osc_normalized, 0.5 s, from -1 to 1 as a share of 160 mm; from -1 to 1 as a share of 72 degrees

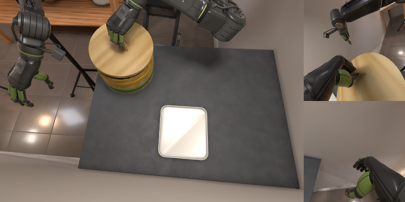R 691 -243 240, 23 -8 -97, 90 -35 25, 70, tips 15 4 124, 21 89 125, 4 89 125, -12 90 121, -27 91 109. L 418 -45 234, 13 -16 -98, -81 55 -20, 0, tips 15 -43 123, 21 -53 125, 4 -49 124, -13 -54 121, -28 -57 109. Base. Camera 803 195 742, -31 -11 -94, -22 98 -4

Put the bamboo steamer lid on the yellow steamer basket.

[0.000, 0.000, 0.000, 0.000, 0.000, 0.000, -0.45, 0.000, 0.000, 0.000, 0.000, 0.000, 0.000, 0.000, 0.000, 0.000, 0.000, 0.000, 0.000, 0.000, 0.000, 0.000, -0.010, -0.032, -0.074, -0.002, 0.000, 0.000, 0.99, 0.000, 0.000, 0.000, 0.000, 0.000, 0.000, 0.000, 0.000, 0.000, 0.000, 0.000, 0.000, 0.000, 0.000, 0.000, 0.000, 0.000, 0.000]
